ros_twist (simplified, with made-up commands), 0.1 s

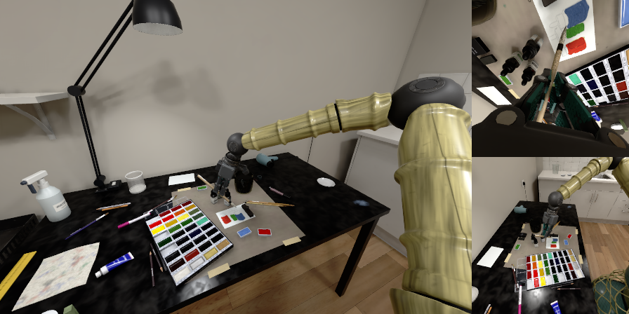R 742 -160 125, 18 30 -94, -86 52 0, 10. Base. Camera 137 -29 562, 86 -29 -42, -32 -95 0

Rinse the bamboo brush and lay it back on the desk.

twist: {linear: {x: 0.116, y: -0.097, z: 0.167}, angular: {x: 0.09, y: -0.14, z: 0.08}}
gripper: {position: 0.000}
cmd_vel: {linear: {x: 0.000, y: 0.000}, angular: {z: 0.00}}
